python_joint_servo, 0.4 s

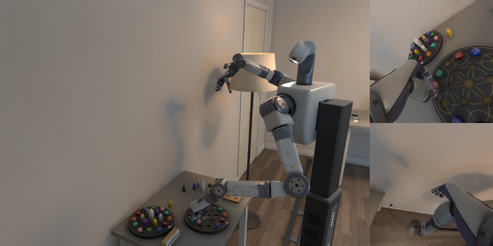R joints 98 23 -70 91 -116 97 -119, 605 -54 572, 0 0 -100, 100 0 0, 96, tips 15 -12 123, 21 106 124, 4 106 125, -13 107 122, -28 104 102. L joints -37 14 35 106 23 -45 13, 250 523 56, 0 0 -100, -80 -60 0, 10, tips 15 -29 124, 15 -62 125, 7 -45 65, -10 -42 58, -22 -41 53. Torso joints 847. Camera -529 1269 886, 72 -62 -30, -66 -75 -2
right.servo_j([1.714, 0.400, -1.222, 1.584, -2.033, 1.700, -2.069])
right.gripper.move(0.096)
right.move_thumb(0.015, -0.012, 0.123)
right.move_index(0.021, 0.106, 0.124)
right.move_middle(0.004, 0.106, 0.125)
right.move_ring(-0.013, 0.107, 0.122)
right.move_little(-0.028, 0.104, 0.102)
left.servo_j([-0.648, 0.243, 0.604, 1.857, 0.398, -0.782, 0.230])
left.gripper.move(0.010)
left.move_thumb(0.015, -0.029, 0.124)
left.move_index(0.015, -0.062, 0.125)
left.move_middle(0.007, -0.045, 0.065)
left.move_ring(-0.010, -0.042, 0.058)
left.move_little(-0.022, -0.041, 0.053)
torso.move(0.847)

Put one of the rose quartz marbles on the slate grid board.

right.servo_j([1.714, 0.400, -1.222, 1.585, -2.033, 1.701, -2.069])
left.servo_j([-0.656, 0.239, 0.607, 1.842, 0.400, -0.762, 0.225])
left.gripper.move(0.000)
left.move_thumb(0.015, -0.036, 0.122)
left.move_index(0.016, -0.056, 0.123)
left.move_ring(-0.010, -0.042, 0.059)
left.move_little(-0.021, -0.041, 0.053)
